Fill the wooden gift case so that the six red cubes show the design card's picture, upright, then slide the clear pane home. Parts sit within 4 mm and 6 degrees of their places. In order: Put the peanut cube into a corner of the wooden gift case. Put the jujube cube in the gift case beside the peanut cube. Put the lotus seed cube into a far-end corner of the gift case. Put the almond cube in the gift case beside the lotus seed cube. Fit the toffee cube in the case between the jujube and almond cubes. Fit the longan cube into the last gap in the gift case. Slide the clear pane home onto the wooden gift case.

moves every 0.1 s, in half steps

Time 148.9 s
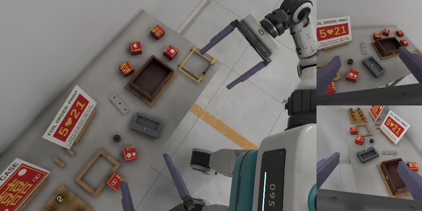C572 R555654323428552453446502584128e655672338 L503655250471546584579462549128e525636119

R500500500500500500460
R493500493498498504460
R485502479493496511460
R468508459488494519460
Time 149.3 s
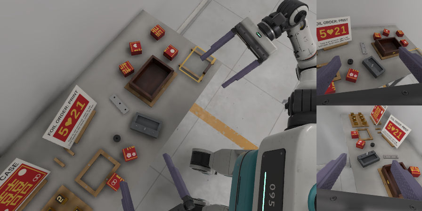C572 R554655321427548451445502584098e655674337 L503655250471546584579462549128e525636119

R448514438482490525464
R434520423482488528500
R424526415482488525500
R420532413487488520500
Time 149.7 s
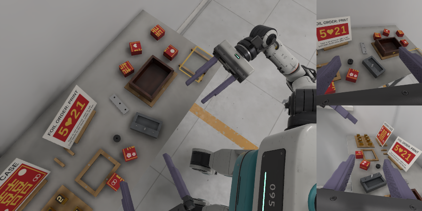C572 R538660303425525439437502578062e651684330 L503655250471547584579462549128e525636120

R420536416491488512500e459516518
R420538416495490508500
R419542418498492504500
R419546418502492499500
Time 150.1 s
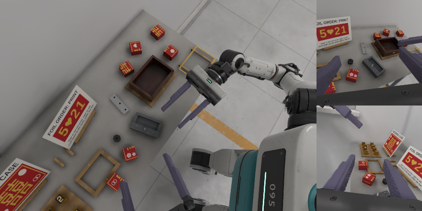C572 R521669285429519432431502572062e639687336 L503655250471547583579462549128e525636120

R419548418507490496500e394512535
R420550420511490491500e379518518
R421552422515492486500e371522500
R421556422520492483500e363518483
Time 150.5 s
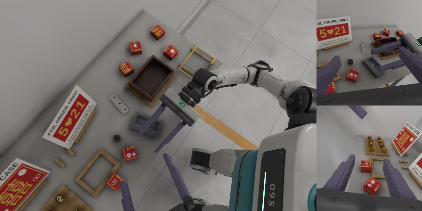C572 R503679267436529429426501567062e614691340 L503655250471547583579462549128e525636120

R422560423525490480500e356512469
R425564424530490477500e353500457
R428568425534490472500e351486446
R436568431538492470500e357474440
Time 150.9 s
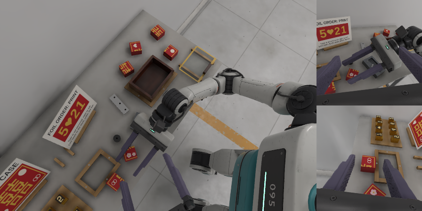C572 R488693250450555433420500560062e583691331 L503655250471547583579462549128e525636120

R446568439540494470500
R459556452535498476500
R472540470524500483500
R487524487515500491500
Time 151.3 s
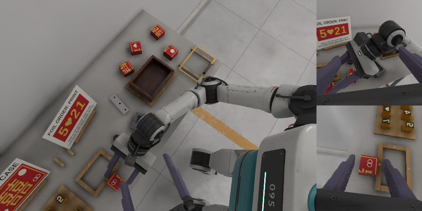C572 R480704241462575447419500558062e561684319 L503655250471546584579462549128e525636120

R495510496
hold
hold
R497506499499502498490
R496514498
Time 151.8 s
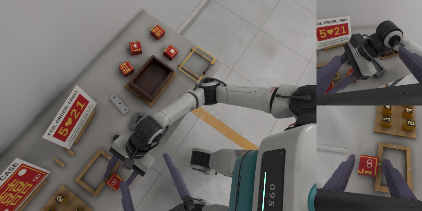C572 R480705241462577448419500559062e560684317 L503655250471546584579462549128e525636119

R496524493
R493530493
R494526494500502500500
R495518496
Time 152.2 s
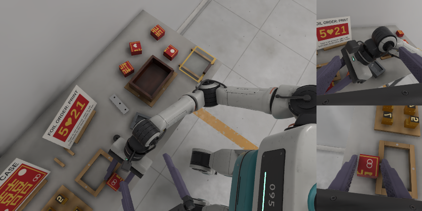C572 R478710239462577448419501559052e561685316 L503655250471547584579462549128e525636119

R499510498
R500504500
hold
hold
R500500500500500500497
